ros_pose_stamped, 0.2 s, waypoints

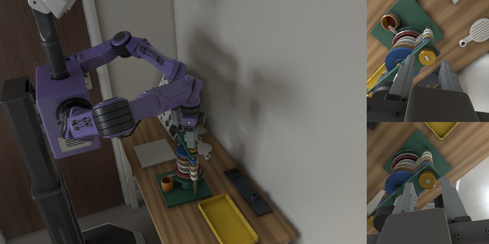R 440 -305 279, 0 0 -100, -57 -82 0, 39. L 448 -147 279, 0 0 -100, 82 57 0, 38. Base. Camera 94 -1236 974, 27 81 -52, 93 -36 -6
right_pose: {position: {x: 0.4395, y: -0.3053, z: 0.2794}, orientation: {x: -0.955, y: 0.298, z: 0.001, w: 0.000}}
right_gripper: {position: 0.0389}
left_pose: {position: {x: 0.4475, y: -0.1470, z: 0.2793}, orientation: {x: -0.462, y: -0.887, z: 0.000, w: 0.001}}
left_gripper: {position: 0.0381}
base: {forward: 0.0000, left: 0.0000, turn_left: 0.000}

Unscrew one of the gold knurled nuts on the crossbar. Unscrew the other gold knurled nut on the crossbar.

right_pose: {position: {x: 0.4395, y: -0.3037, z: 0.2590}, orientation: {x: -0.955, y: 0.298, z: 0.002, w: 0.000}}
left_pose: {position: {x: 0.4477, y: -0.1472, z: 0.2589}, orientation: {x: -0.459, y: -0.889, z: 0.000, w: 0.002}}
